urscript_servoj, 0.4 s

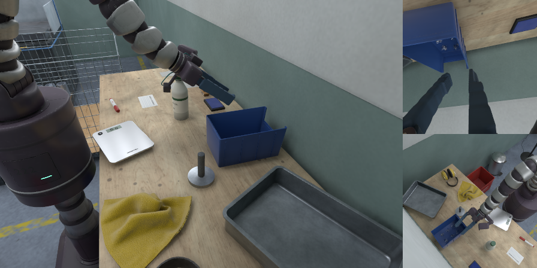R joints -75 9 1 32 -19 -9 7, 154 652 200, 5 79 -61, -100 6 0, 51. Torso joints 277. Camera 808 335 552, -76 27 -59, 34 94 0
servoj([-1.3030, 0.1561, 0.0214, 0.5598, -0.3311, -0.1649, 0.1251])
rq_move(144)
set_torso([0.277])

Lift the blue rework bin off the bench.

servoj([-1.3097, 0.2135, -0.0054, 0.5326, -0.3004, -0.1880, 0.1454])
